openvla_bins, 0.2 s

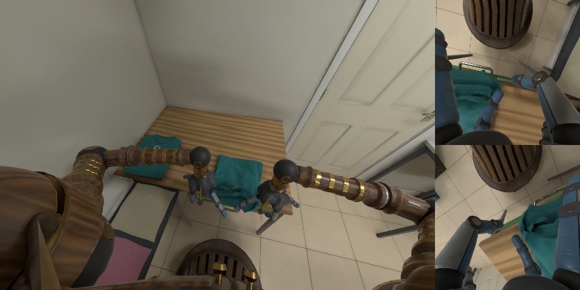R 231 301 693, -2 75 67, -4 -67 74, 34, tips 0 -26 178, 143 0 160, 0 27 179, -146 0 158. L -73 256 734, -3 75 67, -69 47 -55, 34, tips 0 27 179, 146 0 158, 0 -27 179, -146 0 158. Base. Head 11 49. Camera 1597, 0 -65 -76

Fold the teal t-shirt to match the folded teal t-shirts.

126 121 134 133 111 109 44 128 128 128 128 128 128 128 128 128 128 128 128 133 122 133 133 141 141 44 128 128 128 128 128 128 128 128 128 128 128 128 128 128 128 128 128
